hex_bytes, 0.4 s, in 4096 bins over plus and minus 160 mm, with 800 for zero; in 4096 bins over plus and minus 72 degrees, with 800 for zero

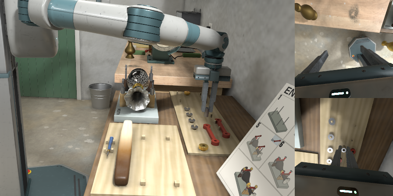R 253 377 1002, 0 100 0, 100 0 2, 18. L -239 159 1628, 0 100 0, 27 0 -96, 128. Base. Camera 1237, 2 33 94, 100 -5 0

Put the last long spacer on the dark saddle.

A1C57C560800800800E248008047FF800800800000800800800
